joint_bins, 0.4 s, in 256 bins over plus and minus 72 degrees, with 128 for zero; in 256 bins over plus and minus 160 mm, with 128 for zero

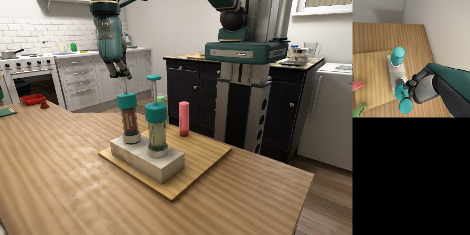R joints -5 58 49 73 -34, 679 51 268, -47 -38 -80, 62 50 -61, 0, tips 16 53 116, 27 52 126, 5 41 117. Torso joints 739. Base. Camera 976 530 365, -66 -65 -38, -70 72 -2

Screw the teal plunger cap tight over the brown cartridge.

133 125 133 126 203 22 127 118 128 129 127 129 127 133 129 128 128 128 128
